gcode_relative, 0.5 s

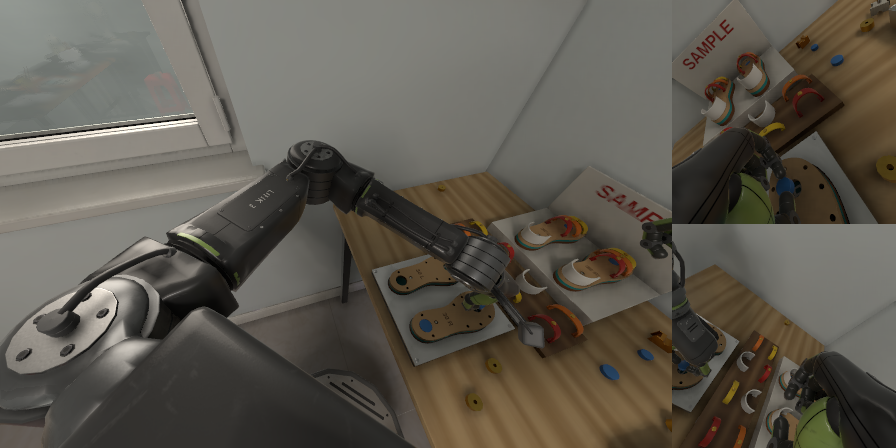R 459 -299 253, 0 -1 -100, 76 65 -1, 10, tips 17 29 106, 17 65 108, 7 44 74, -10 40 66, -21 39 60. L 406 -145 52, 0 0 -100, -71 70 1, 7, tips 17 -31 107, 19 -61 108, 7 -44 65, -10 -42 58, -22 -41 53. Base. Head 29 49. Camera 91 35 535, 58 32 -75, 48 -88 0

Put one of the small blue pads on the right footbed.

T1 G91 G1 X0.0 Y-0.4 Z-0.1 A0.0 B0.0 C0.0 S10.7
T2 G91 G1 X0.3 Y-2.3 Z-7.5 A0.6 B-1.9 C0.0 S0.0
T2 M100 (little) -0.3 -0.8 -1.0
